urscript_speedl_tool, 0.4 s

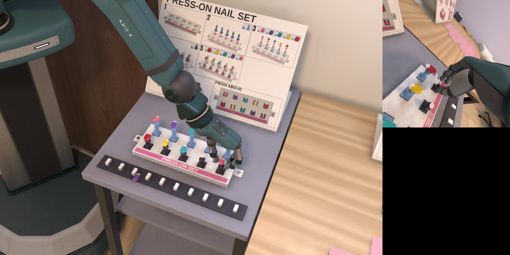R 95 784 648, -1 100 -2, 92 0 -38, 17, tips 15 31 125, 24 63 126, 7 63 126. Base. Camera 828, 2 72 70, 100 -2 0

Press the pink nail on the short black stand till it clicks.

speedl(in_tool([0.000, 0.000, -0.017, 0.00, 0.00, 0.00]), a=5)
rq_move(210)
set_thumb([0.000, 0.000, 0.000])
set_index([0.000, 0.000, 0.000])
set_middle([0.000, 0.000, 0.000])
set_base([0.000, 0.000, 0.000])
